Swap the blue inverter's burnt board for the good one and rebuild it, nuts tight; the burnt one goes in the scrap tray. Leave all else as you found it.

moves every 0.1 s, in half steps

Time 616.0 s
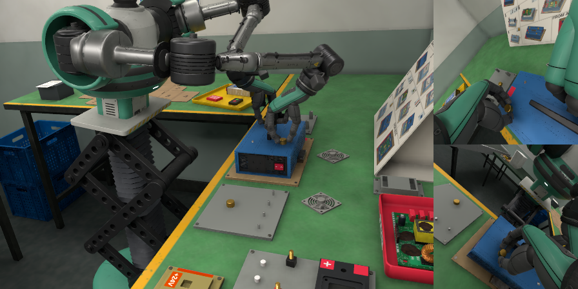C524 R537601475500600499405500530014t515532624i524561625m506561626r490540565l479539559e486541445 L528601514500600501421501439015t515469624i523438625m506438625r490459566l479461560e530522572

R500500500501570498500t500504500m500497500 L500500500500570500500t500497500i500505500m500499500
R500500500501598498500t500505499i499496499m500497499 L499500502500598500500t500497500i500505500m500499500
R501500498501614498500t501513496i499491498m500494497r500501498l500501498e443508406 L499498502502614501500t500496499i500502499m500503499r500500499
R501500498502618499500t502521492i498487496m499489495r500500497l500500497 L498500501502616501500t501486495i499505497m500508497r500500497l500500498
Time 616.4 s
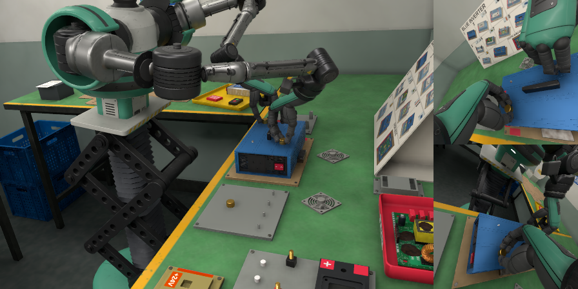C524 R537601475501600499444502583011t515534624i524560626m507559625r491541564l479539558e479543432 L528601514500600501400500502012t515467624i524440625m506439625r490459566l479461560e529518585

R501500498502618499500t502523490i498486495m499488494l501500497e422498406 L499500502500616500500t503478491i498510495m499512495l501500497
R500500500502618499500t502524490i497485494m499487494r499500497l501500498 L499498502499616502500t503477491i498511496r500500497e462518631
R500500500501614498500t502523491r500500497l501501498 L499498502499614502500t502478491m499512495r500500497l501499497e458528617
R500500500501608498500l500500498 L501500502499608502500
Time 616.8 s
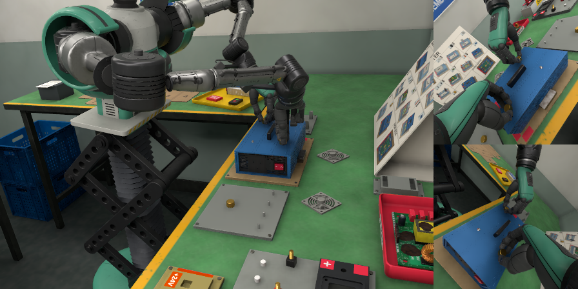C524 R537601475500600499521501598009t516535624i524559625m506558625r490540561l479540555e464541415 L528601514500600501432499573009t516465623i524441625m505440625r491459562l479460556e522520608

R500498500502592499500i497486495m500489495r500500497l500500498 L501498502500594500500i498511496r499500497l500500498
R501498498502576499500e465468476 L502498501500576500500r499500497l500500498
R501500498500566500500t501524490r500501497l500501498 L502498501499564502500
R500500500500562500500 L502498501499560502500r500499497l500499498e499488498
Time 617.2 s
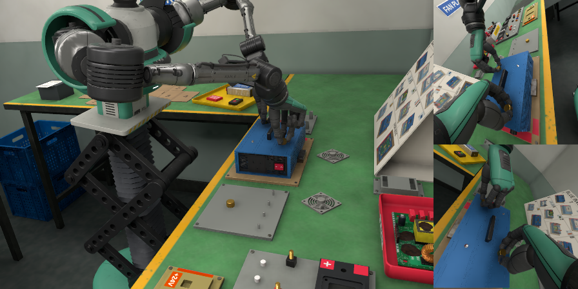C524 R537601475500600499567500574009t516535624i525559625m506558625r491541558l479540552e455535409 L528601514500600501477499597009t515465623i524441625m505440625r490460559l479460553e518517614

R500500500500562500500e488494492 L502498499500562500500e504518501
R500500500500562500500r499501499l500501499e489520493 L502498499500564500500e507546506
R502500501500564500500e495540496 L502500499500564500500r500499499l500499499e510562503
R500500500500570500500 L502498501502570501500e514562494
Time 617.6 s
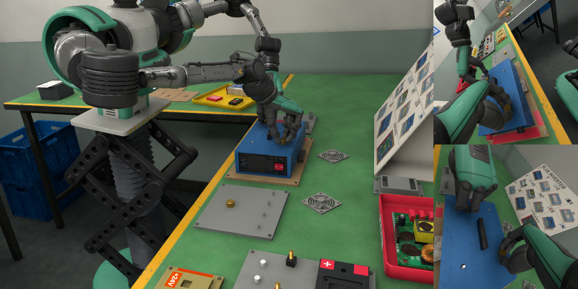C524 R537601475500600499592500539009t516534624i524559625m506558625r490542556l478541551e453537408 L528601514501600500521499598009t515465623i524442625m505441625r490458557l478459552e519524615

R500500500500586500500i497487495r500502499 L502498501502586501500
R502500499500602500500 L502500499502600501500i497511496m501510495r500499499l500500499
R502500499500612500500 L501500498501612502500
R502500499501612498500 L501498498501610502500e536514412
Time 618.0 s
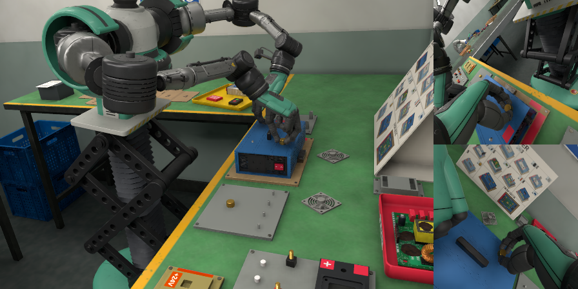C524 R537601475500600500596500471009t516534624i525558625m506557625r490543556l478541551e460541412 L529601514500600500579500562009t515465623i524441625m506441625r490457556l478458551e525532605

R502498499499594498500 L500498500501594502500
R502498499498568499500 L498498499502568501500
R502498499499536502500 L498498499501536498500
R501498498499514502500
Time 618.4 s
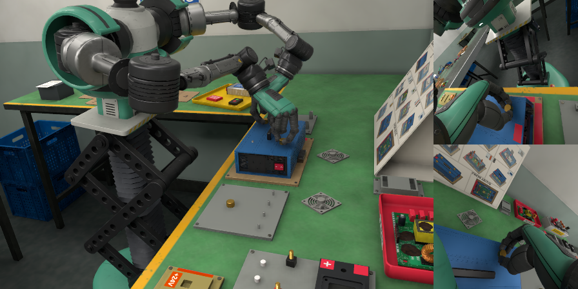C524 R537601475501600500577500436009t515533624i524557625m506557625r490543556l478541551e469545420 L529601514500600500597500526009t515465623i524441625m506441625r490457556l478458551e529534593

hold
L498498499502500501500
hold
Ri497489496m499491495 Lt501480492
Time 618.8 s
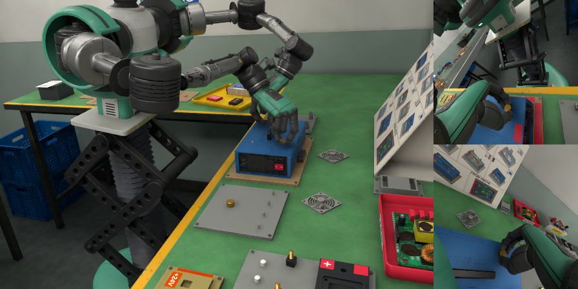C524 R537601475501600500576499435009t515534624i524558625m506557625r490543556l478541551e469545421 L529601514500600500597500526009t515465623i524441625m506441625r490457556l478458551e529534593

Rt501512496i499495498m500495498 Lt500490497i499505498m500505498
R502500499500498500500t500499500i501500500m501500500 L500498500t501500500i500499500m500499500
Ri500501500m500501500 Lt500501500
R501500498t500499500i500502500m500502500 L500498500500498500500t500501500i500498500m500498500
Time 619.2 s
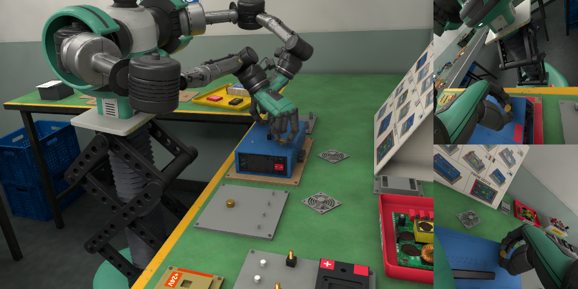C524 R537601475501600500577499436013t515530625i525559625m506558625r490543556l478541551e469545420 L529601514500600500597500526013t515468624i524440625m506439625r490457556l478458551e529533593

R500500500499488502500t500499500i500503500m500503500e494490492 L500500500500486500500t500501500i500498500m500498500
R500500500499472502500t500498500i500503500m500504500 L500500500500470500500t500502500i500497500m500497500
R498500499500442500500t500494499i500507500m500508500r500499502l500498502 L500500500501442498500t500505500i500494500m500495500r500502503l500501501e484490550
R499500498502410501500i499506500r500498506l500498505 L499498502499412498500t500505500r500502506l501502505
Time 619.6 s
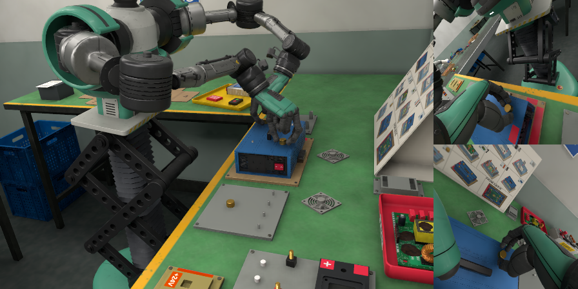C524 R537601475500600499591499459023t515526624i525565625m507565625r490542557l478540552e466543417 L529601514500600501585499552021t515471624i524435625m506434625r490459558l478459551e528533598

R498498499500390500500t500498500r500499504l501498505 L499498502499392498500r500502506l501501504e463482589
R498500499500386500500r500497504l501500502e439476457 L498500501498388499500m500499500r500500503l501501503
R499500502500394500500i500501500r500498504l500500502e462458473 L499498502498396499500r500500502l501502503
R500498500502408501500l500500502e483444487 L498498499498408499500r500500502
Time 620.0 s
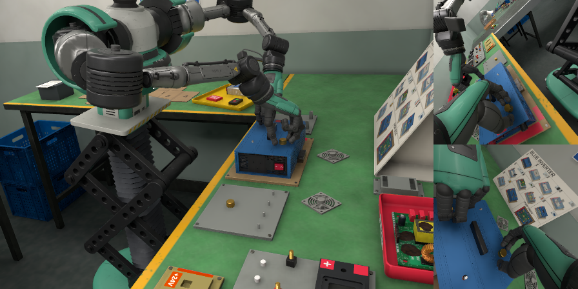C524 R537601475500600499595500533027t515526624i524567625m507567625r490539563l478539557e455538409 L529601514501600501528499596025t515473624i524433625m506433625r490460563l479462557e521529613

R502496499502420501500e495450496 L498498499498418499500l500500502
R502498499502424501500r500500502l501500502 L496500501498424499500r500500502l500500501
R502498499502424501500r500501501 L498498499498426499500r500500502l500500501
R500498500502424501500r500501501e516520509 L498500499498424499500l500500501
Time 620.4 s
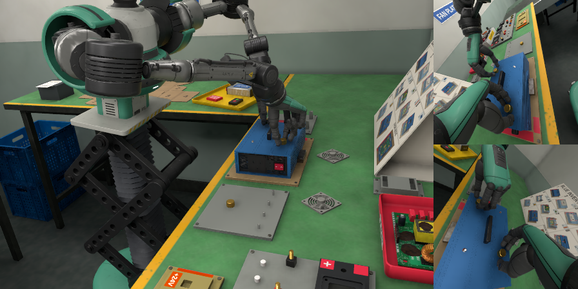C524 R537601475500600499565501576027t515526624i524568625m507567625r490540565l479539559e455533409 L528601514500600501476499597025t515473624i524433625m506433625r490460565l479462558e517525618

R500498500502420501500l500500501 L500500500500418500500
R499498502500410500500 L500500500501410498500l500499501
R499500502500400500500e557532542 L501498498499400498500
R499500502500390500500 L501498496499392498500
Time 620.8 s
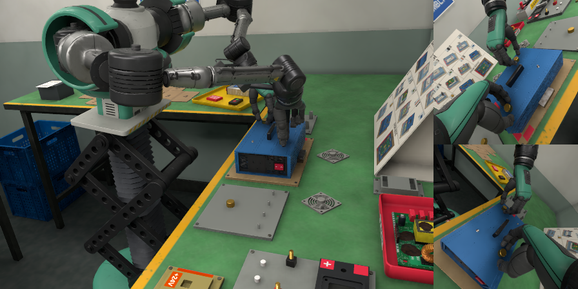C524 R537601475500600499508501600027t515526624i524568625m507567625r490540566l479539560e463539414 L528601514500600500423500564025t515473624i524433625m506433625r490460566l479461559e521529613

R502500501500386500500 L503498497499384498500
R500502500500382500500e582508587 L502502499501382498500e550518379
R500500500499382502500 L501502498501382498500
R500498500498382501500 L499500498500382500500e525514378
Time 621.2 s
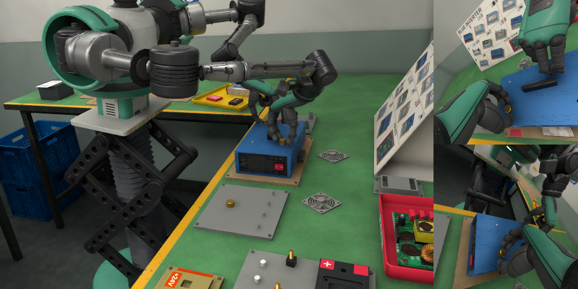C524 R537601475500600501433499574027t515526624i524568625m507567625r490540566l479539560e478541430 L528601514500600499401500488025t515473624i524433625m506433625r490460566l479461559e529532593

R499500502498386501500 L498498499500384500500e513484383
R500498500496404499500 L498496499502404499500e506460408
R498498499496430499500 L500496500502430499500e498460431
R499498498496462499500 L498498499502460501500
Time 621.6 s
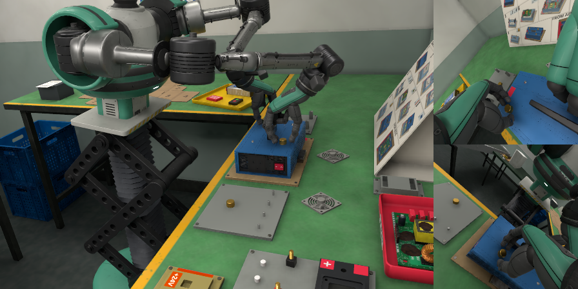C524 R537601475500600501403500524027t515526624i524568625m507567625r490540566l479539560e486540445 L528601514501600500425501434025t515473624i524433625m506433625r490460566l479461559e531528575

R500500500498484499500
hold
R500500500 L500500500
hold
Rt500505500i500495500m500495500 Lt500496500i500504500m500505500e500492500
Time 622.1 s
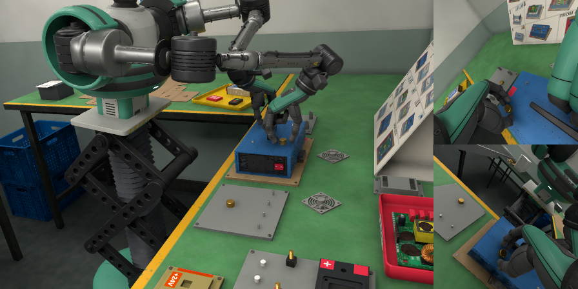C524 R537601475501600500402501521027t515526624i524568625m507567625r490540566l479539560e486540446 L528601513501600500427501432025t515473624i524433625m506433625r490460566l479461559e531527573

R500498500500502500500 L500500500e498484493
Rt500505500i500495500m500495500 L500500500500502500500i500504500m500505500e499480498
R500498500500504500500t500504500i500495500m500495500 L500500500500504500500t500497500i500504500m500505500e497482495
R500500500500514500500t500504500i500495500m500495500 L500500500500514500500i500504500m500505500e498482506
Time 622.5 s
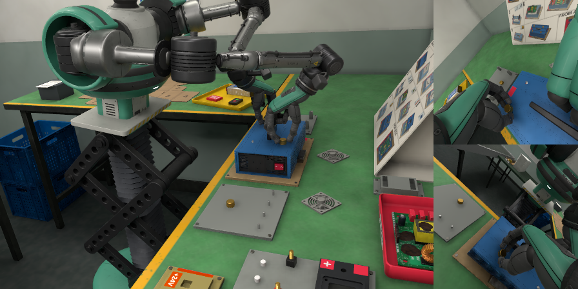C524 R537601475500600500402500522015t515531624i524561625m507561626r490540566l479539560e486540446 L528601514501600500426501433016t515469624i524438625m506439625r490460566l479461559e531524572

R500500500500528500500t500505500i500495500m500499500 L500498500500528500500t500497500i500504500m500501500
R501500498500554500500t501504498i499498499m500497498 L500498500500554500500t500499500i500502500m500499499
R501502498500584500500t502514495i498494497m499492496r500500498l500500498e471504440 L498500499502584501500t501492498i499503499m500505498r500500499l500500499
R501500498501608498500t503522491i498490496m499487494r500500497l501500497 L499500502502608501500t502484495i498507497m499510496r500500497l501500497
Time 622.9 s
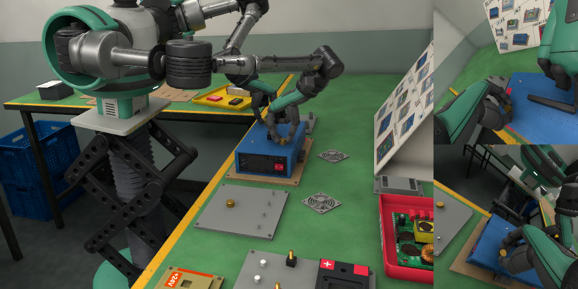C524 R537601475500600500416500554011t515534624i524560625m507561625r490540565l479539559e483541439 L528602514500600500407501463012t515468624i524440625m506440625r490460565l479461559e530520578

R500500500501616498500t503524491i498488496m499487494r500500497 L499498502502616501500t502478492i498510496m499512495
R500500500501618498500t502522491r500500497l501501497e425500403 L499498502500616500500t502478491i498510496m500511495r500500497l501499497
R500498500501618498500r500500497 L499498502499616502500t501478491i498511496m500511495r500500497e466504625
R501498498501616498500r500500497l500500498 L499498502499616502500t500478491l500500498e457528627
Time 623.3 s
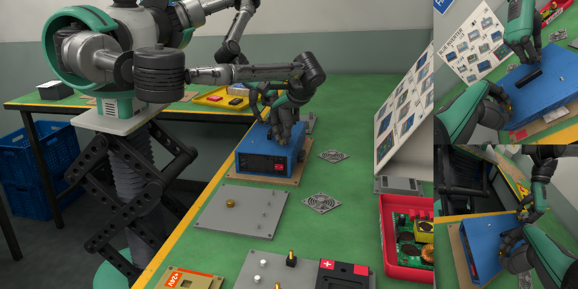C524 R537601475500600498482502598009t515535624i524559625m506560625r490540561l479540555e470540420 L528602514500600501409500541009t517466623i524441625m506442625r490460561l479460555e525518600

R501500498502612499500r500500497l500500498 L499500502502612501500r500500497l500500498
R502500499502602499500e442468455 L499500502500602500500l500500498
R502498501501584498500i497488495r500501497l500501498e460454472 L500498500499584502500m500512495r500499497l500499498
R502498499501570498500 L500498500499570502500
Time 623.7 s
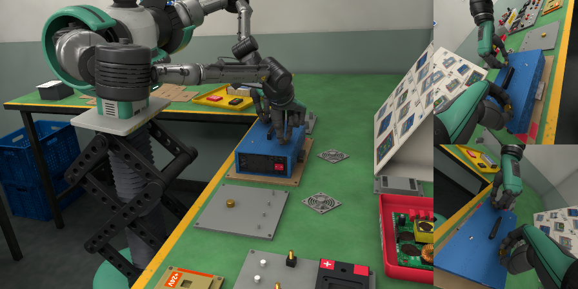C524 R537601475500600499549501587009t515535624i524559625m506559625r491540558l479540553e458534410 L528601514501600501457499590009t516465623i524441625m506441625r491460558l479460553e518519614

R502500499501564498500e485454494 L502500501499562502500e495476496
R502500499500562500500t502523491r499501499l500501499 L502500501500560500500t500479492m499513494r499499499l500499499e501502498
R502500499500562500500e496478499 L502498501502562501500e507534504
R502500499500562500500e495510496 L502498501502564501500e509558506
